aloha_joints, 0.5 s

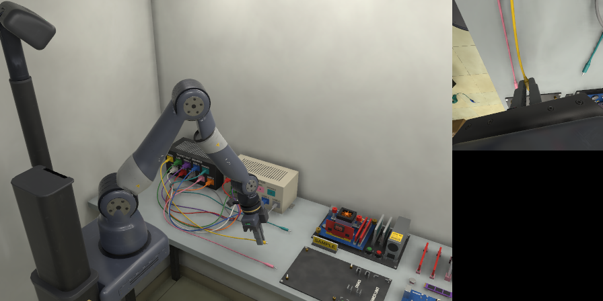R joints 44 44 103 -23 22 54, 354 -328 867, 6 -26 -97, 97 22 0, 9. Torso joints 543. Base. Camera -652 -841 1825, 74 47 -48, 54 -84 -1
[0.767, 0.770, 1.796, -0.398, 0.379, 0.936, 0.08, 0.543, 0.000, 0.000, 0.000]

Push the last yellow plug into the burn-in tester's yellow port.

[0.649, 0.672, 1.797, -0.219, 0.438, 0.519, 0.00, 0.543, 0.000, 0.000, 0.000]
